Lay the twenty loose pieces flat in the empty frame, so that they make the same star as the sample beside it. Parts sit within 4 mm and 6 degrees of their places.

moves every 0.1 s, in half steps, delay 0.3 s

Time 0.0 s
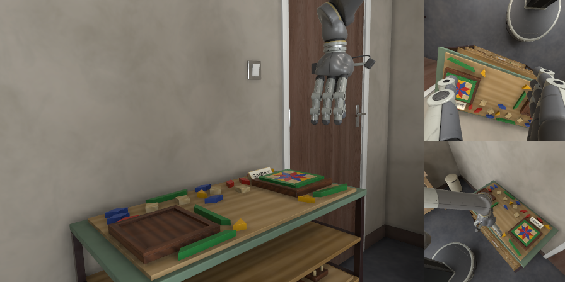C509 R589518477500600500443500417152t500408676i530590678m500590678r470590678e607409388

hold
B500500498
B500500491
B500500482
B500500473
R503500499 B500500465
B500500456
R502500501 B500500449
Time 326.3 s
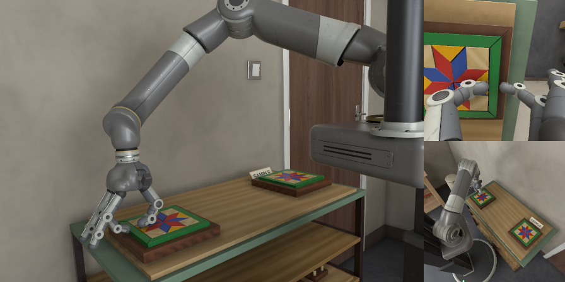C509 R447582438503600492421497439024t500475658i530612667m500522661r470615665e520450452

Rt500492501i500503498
R500500500i500503497r500505496
R505494496t500498501i500503497r500503497
R513482487t500500501
R522464476502500501500t500505500r500505496
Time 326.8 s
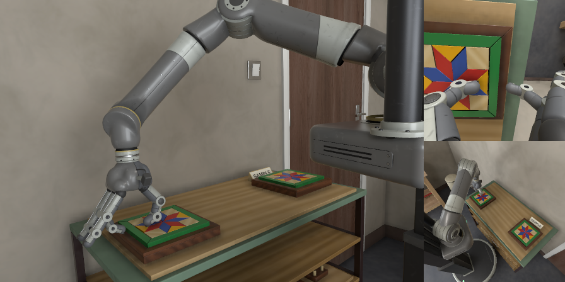C509 R447582439503600492421497439050t500459658i530623658m500533660r470619662e520450451

R527446467t500507499r500503497
R536434457503500502500t500506499
R544424447506500501500r500505496
R550418442t500502500r500503497
R550418442504500500500
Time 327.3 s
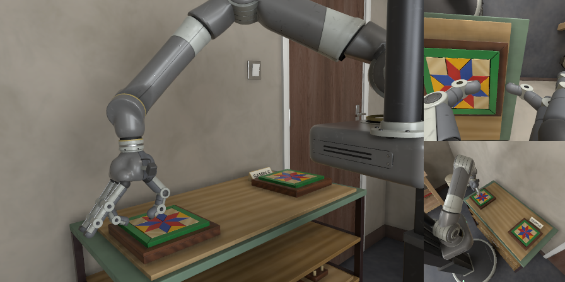C509 R452573433502600493421497439047t500462658i530625657m500533660r470619662e524442449

R546424448504498500500r500505496
R537432455506498499500r500504497
R529446464
R522462471501500498500r500505496
R517478480r500504496
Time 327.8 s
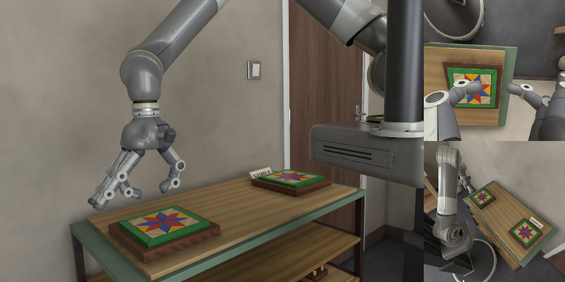C509 R465552418500600498422499438044t500465658i530625657m500533660r470618663e538421438

R508490491
Rr500503497
Rr500503497
hold
hold
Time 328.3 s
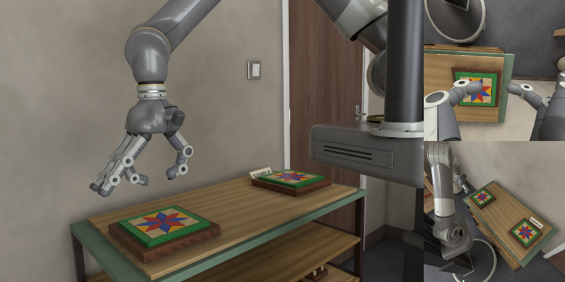C509 R470544412500600500422500438044t500465658i530625657m500533660r470621660e545415433

Rr500503497
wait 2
Rr500503497
hold
Rr500503497
Rr500506494
Rr500507494
hold
Rr500504497
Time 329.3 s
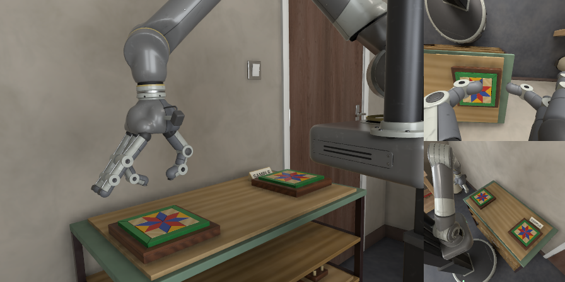C509 R469544412500600500421500438044t500465658i530625657m500533660r470618663e545415434

Rr500503497
hold
hold
hold
hold
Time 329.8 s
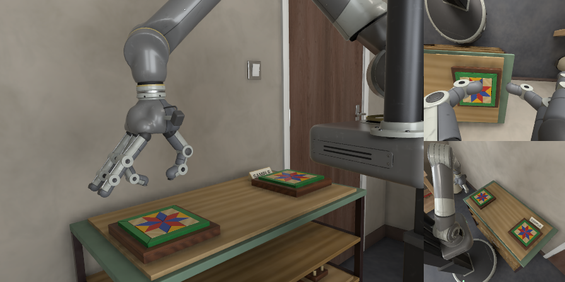C509 R469544412500600500421500438044t500465658i530625657m500533660r470623658e545415434

done
